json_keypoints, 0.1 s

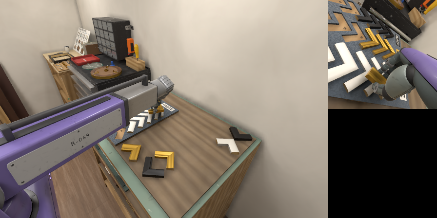R 654 292 80, 2 0 -100, 24 97 1, 21, tips 17 31 123, 21 68 123, 3 66 124, -8 32 78, -19 33 70. Base. Camera 244 -320 590, 51 65 -57, 79 -61 1
{"arm": {"points": [652.4, 292.1, 200.0, 649.6, 272.8, 79.8, 659.1, 312.2, 80.1], "thumb": [17.1, 31.1, 122.8], "index": [21.1, 67.8, 123.2], "middle": [2.9, 65.6, 124.5], "ring": [-8.3, 31.6, 77.8], "little": [-18.5, 32.8, 70.3]}, "base": [0.0, 0.0, 0.000]}

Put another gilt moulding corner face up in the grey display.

{"arm": {"points": [628.3, 324.6, 199.8, 629.8, 313.3, 79.6, 627.8, 339.4, 80.0], "thumb": [17.6, 49.5, 116.1], "index": [21.0, 60.1, 121.9], "middle": [3.7, 56.3, 121.2], "ring": [-8.3, 31.5, 77.6], "little": [-18.3, 33.0, 70.6]}, "base": [0.1, 0.0, 0.000]}
